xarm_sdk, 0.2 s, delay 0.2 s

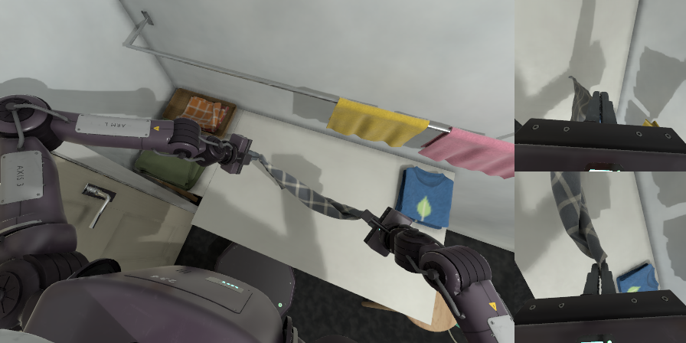R 369 -351 277, 40 12 -91, 88 -34 34, 3. L 483 35 285, 38 -39 -84, 86 -19 48, 2. Base. Camera 219 -112 988, 29 16 -94, 26 -96 -9
right.set_servo_cartesian([368.9, -351.4, 276.7, 159.6, -13.7, 73.7])
right.set_gripper_position(26)
left.set_servo_cartesian([483.2, 34.8, 284.7, 150.3, 15.2, 69.1])
left.set_gripper_position(16)
base.move(0.0, 0.0, 0.0)

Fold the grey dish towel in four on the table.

right.set_servo_cartesian([358.5, -366.5, 276.5, 159.3, -13.6, 72.0])
right.set_gripper_position(7)
left.set_servo_cartesian([484.4, 16.4, 285.0, 150.4, 15.1, 67.7])
left.set_gripper_position(0)
base.move(0.8, 4.4, 1.7)
